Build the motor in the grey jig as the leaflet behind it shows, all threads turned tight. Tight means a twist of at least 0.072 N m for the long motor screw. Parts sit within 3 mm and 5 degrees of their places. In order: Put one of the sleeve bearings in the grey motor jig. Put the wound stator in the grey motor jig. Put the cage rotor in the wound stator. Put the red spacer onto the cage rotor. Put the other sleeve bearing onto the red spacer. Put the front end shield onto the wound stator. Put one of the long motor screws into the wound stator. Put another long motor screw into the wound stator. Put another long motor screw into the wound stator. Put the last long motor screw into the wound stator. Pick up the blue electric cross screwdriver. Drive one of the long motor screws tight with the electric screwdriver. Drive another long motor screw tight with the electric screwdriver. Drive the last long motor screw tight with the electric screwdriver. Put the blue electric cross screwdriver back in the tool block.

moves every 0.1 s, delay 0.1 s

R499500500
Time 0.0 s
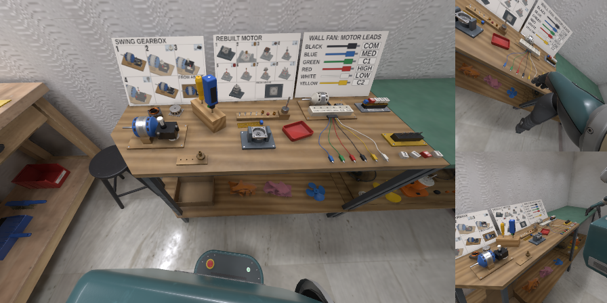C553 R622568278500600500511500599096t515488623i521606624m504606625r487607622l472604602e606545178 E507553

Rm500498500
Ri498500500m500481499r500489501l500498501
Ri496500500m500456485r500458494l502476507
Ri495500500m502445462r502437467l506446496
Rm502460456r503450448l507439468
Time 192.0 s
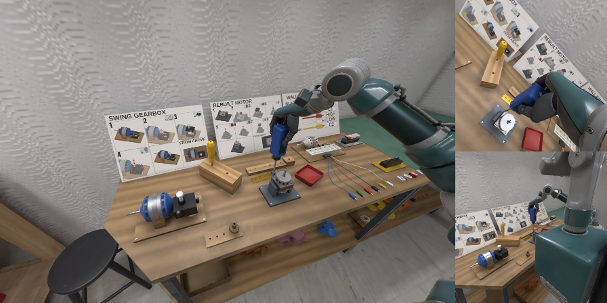C536 R542563356499600504447496585034t526523624i520573626m503571625r488560619l473567609e608553283 E491536

R500502499499493499500
R500501499499491500500t495536486r500502501
R500499498500491500500t494536486m501488496r500503501
R499499498500494500500e501497498
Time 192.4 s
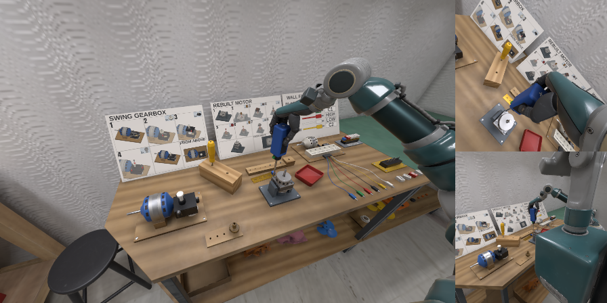C536 R543564356499600502436497577035t522523624i520573626m503572626r488561620l473567609e607554284 E491536

hold
Rt496536486r501499500
hold
R499497499t496536486
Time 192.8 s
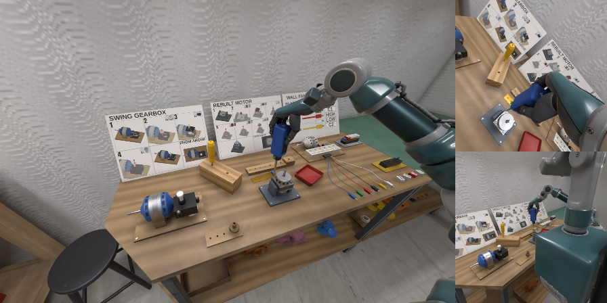C536 R543564356499600502436498577035t520523624i520573626m503573626r488562621l473567609e608552283 E491536

R499491498
R497484498t496537486m502486495
R491480500500499500500
R483480502
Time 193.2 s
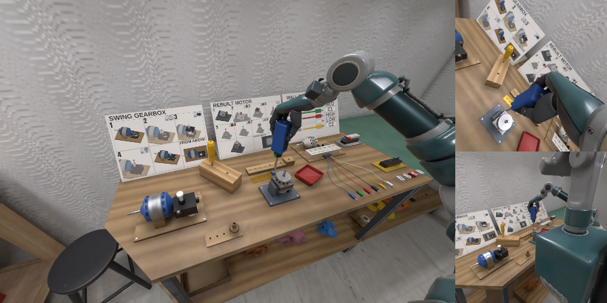C536 R541559356499600502436498577036t516522625i520572626m504573626r488563621l473567609e606551286 E491536

R470485504500498500500i500477493m500486495r501496499
R458493506500497500500
R450500508500496500500
R447504509500496501500
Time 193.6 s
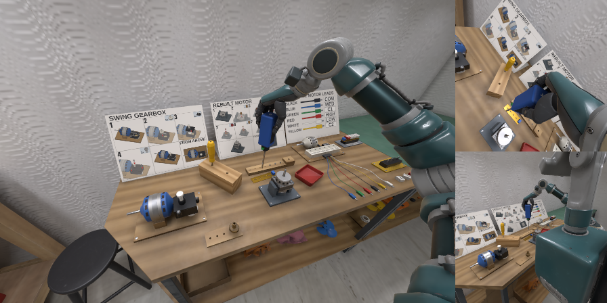C536 R523556360498600501432498573036t515521625i521572626m504573626r488564621l473567609e597548296 E491536

R447506508500496501500
R450507507500497500500e471496522
R456508506500497501500
R464508505500497501500
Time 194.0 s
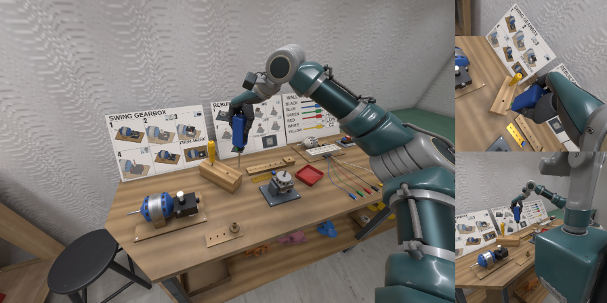C536 R503559364497600500428498570036t514521625i521572626m504573626r488564621l473567609e585547305 E491536

R476511503
R486511501
R494507499
hold
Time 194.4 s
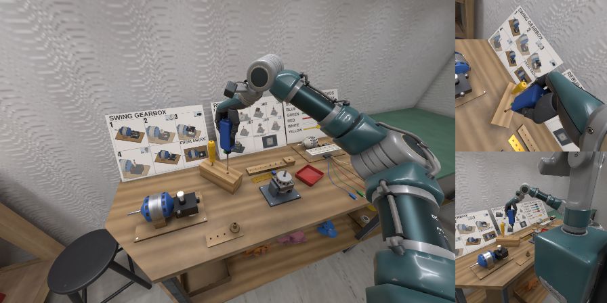C536 R498564365497600500428497569036t514521625i521571626m504573626r488564621l473567609e581549308 E491536

hold
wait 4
R500500499501498500500
R500502498502497500500
R500503498502498500500
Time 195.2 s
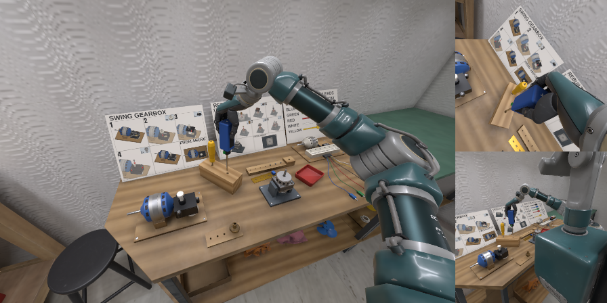C536 R498564365497600501426497568036t514521625i521571626m504573626r488564621l473567609e581550308 E491536

R499503498502498500500
R499504498
R499506498
R499507499
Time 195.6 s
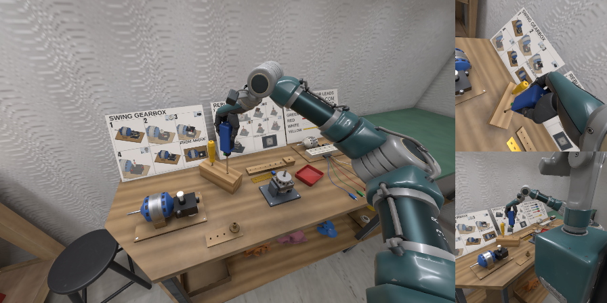C536 R498566365497600503425495566036t514521625i521571626m504573626r488564621l473567609e582551307 E491536

R499508499
R499512499
R499516498
R499519498
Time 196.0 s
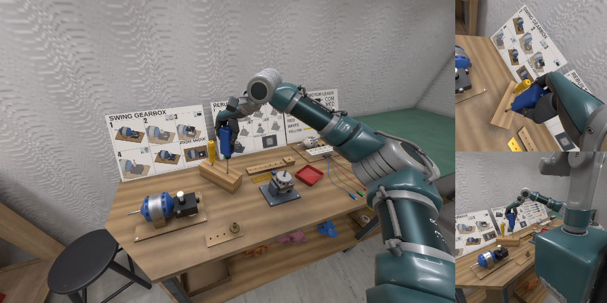C536 R498572365497600503425496566036t514521625i521571626m504573626r488564621l473567609e583554307 E491536

R499519499
R500518499e505506497
R499515499
R499511498
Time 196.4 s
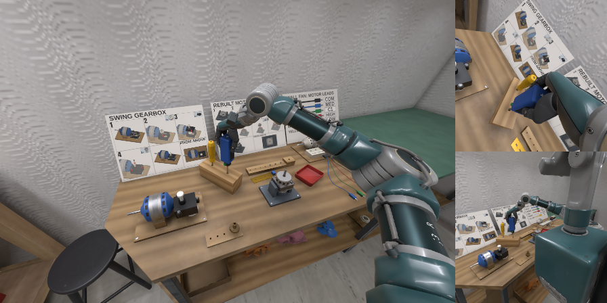C536 R498581365497600503425496566036t514521625i521571626m504573626r488564621l473567609e585557306 E491536

R499508499
hold
Rt502538485r500495498
hold
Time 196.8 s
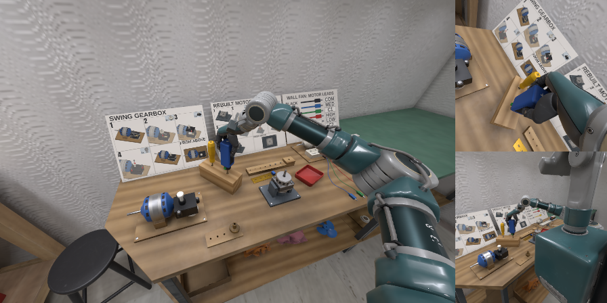C536 R498583365497600503425496566036t514521625i521571626m504573626r488564621l473567609e585558306 E491536

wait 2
R499499498t501530491i499483495m501489496r501497499
Rt500510498i500494499m500496499r500499500
Rt500499500i500501500m500501500r500501500l500501500
R499499499t500499500i500502500r500502500l500502500
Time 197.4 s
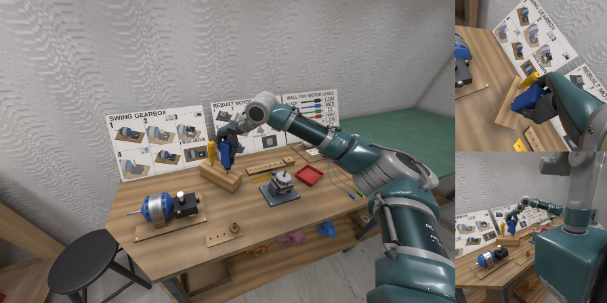C536 R498583365497600503425496566039t515519625i521572626m504574626r487563621l473568609e585558306 E491536

Rt500499500i500502500m500502500r500502500l500503500
Rt500499500i500502500m500502500r500503500l500503500
Rt500495499i500505500m500505500r500507500l500507500
Rt500491499i500509499m500510499r501513501l500512500
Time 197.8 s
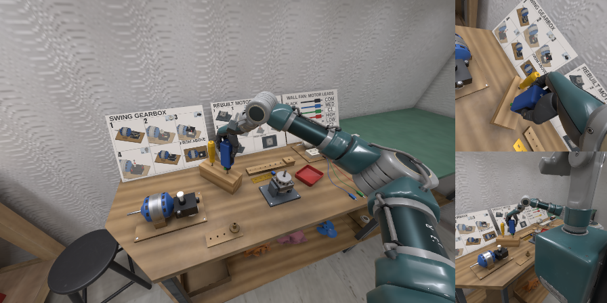C536 R498583365496600503425495566045t515517625i521576626m504577626r487568621l473572609e585558306 E491536

Rt500488499i500513499m500513499r501515501l500517500
Rt500490500i500512500m500512500r501515501
Ri500507500m500506500r500512500
Ri500502500m500501500
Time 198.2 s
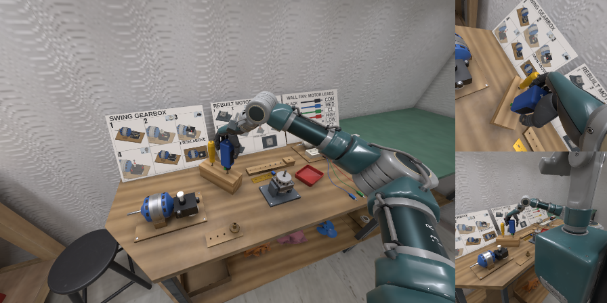C536 R498583365496600503425495566071t514504624i521590625m504591626r488586622l472589609e585558306 E491536

Rm500498500l500502500
hold
Rm500499500r500501500l500502499
hold
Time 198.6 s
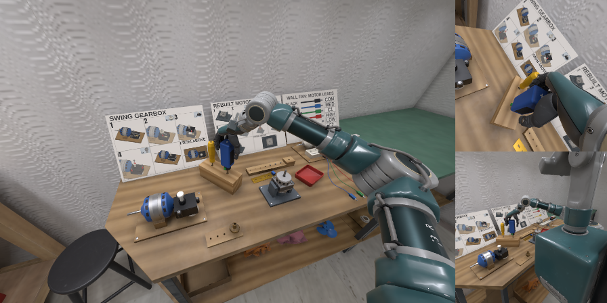C536 R498583365497600503425495566071t514504624i521589625m504589626r488590622l473589609e585558306 E491536

R499498499
R499490499
R499481499
R499472498
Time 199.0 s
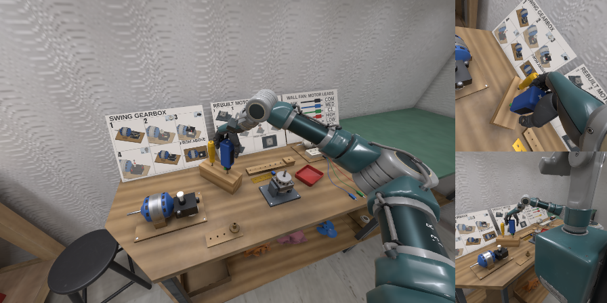C536 R498580365497600503425495566071t514504624i521589625m504589626r488590622l473588609e584557306 E491536

R499465497
R499458495
R500457491
R501465482e501481497
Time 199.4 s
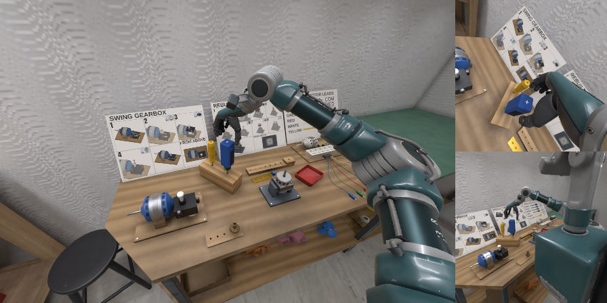C536 R498563363497600503425495566071t514504624i521589625m504589626r488590622l473588609e582550307 E491536

R503476474
R504485473
R503491478
R500496488
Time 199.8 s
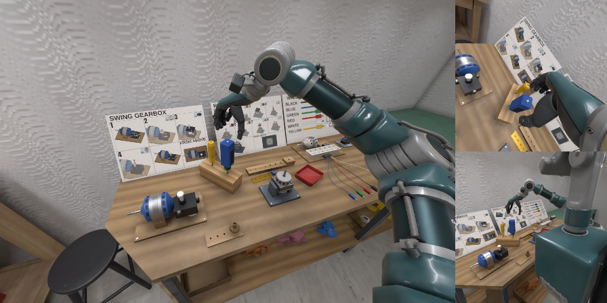C536 R500556353497600503425495566071t514504624i521589625m504589626r488590622l473588609e586546305 E491536

hold
hold
hold
hold
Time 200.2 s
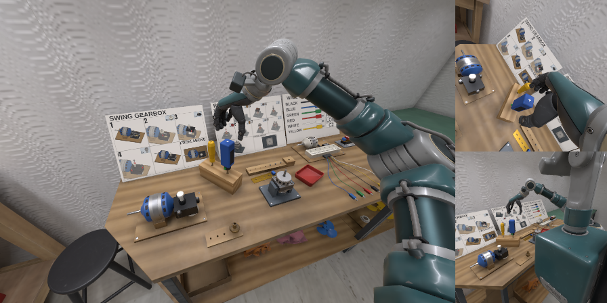C536 R500556352497600503425496566071t514504624i521589625m504589626r488590622l473588609e586546304 E491536

hold
hold
hold
hold
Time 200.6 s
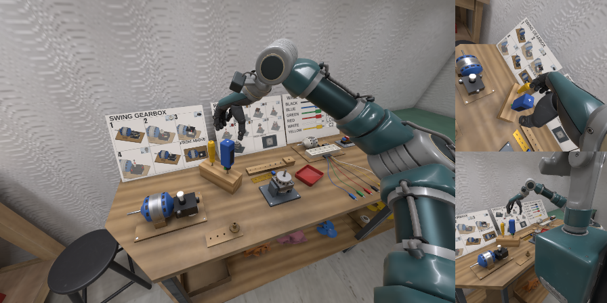C536 R500556352497600503425495566071t514504624i521589625m504589626r488590622l473588609e586546305 E491536

hold
R499500498
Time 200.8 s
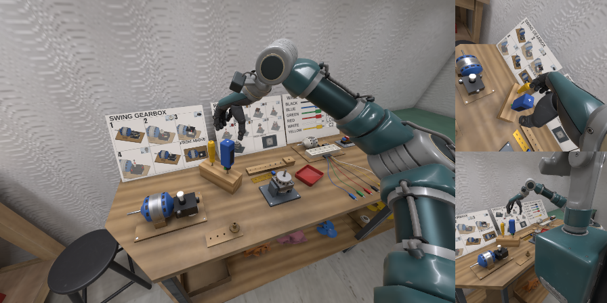C536 R500556352497600503425495566071t514504624i521589625m504589626r488590622l473588609e586546305 E491536

done
